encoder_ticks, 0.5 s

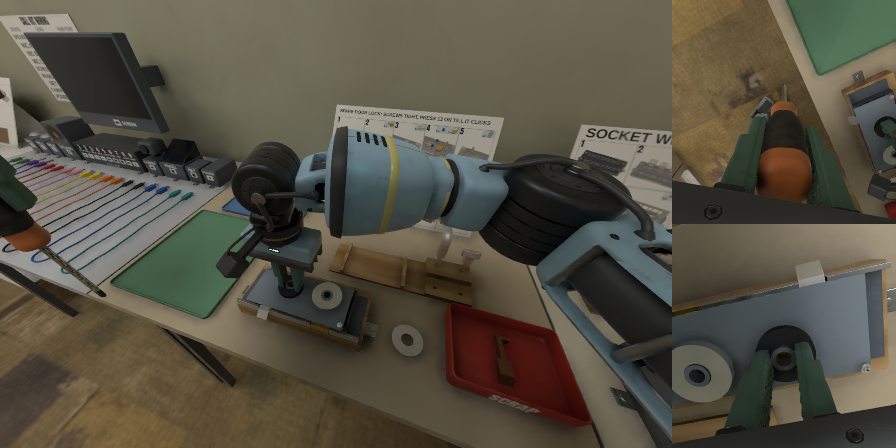R joints 127 3 -88 87 -85 92 -75, 469 65 76, -1 1 -100, 35 94 1, 19. L joints 161 58 -89 108 -58 114 88, 405 299 304, 1 0 -100, 50 -86 1, 29. Torso joints 330. Base. Camera 223 -4 419, 76 -4 -65, -5 -100 0
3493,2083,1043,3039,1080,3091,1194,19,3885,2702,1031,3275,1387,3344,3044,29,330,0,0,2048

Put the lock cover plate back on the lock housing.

3493,2091,1044,3045,1082,3094,1191,0,3886,2703,1031,3275,1387,3344,3045,0,330,0,0,2048
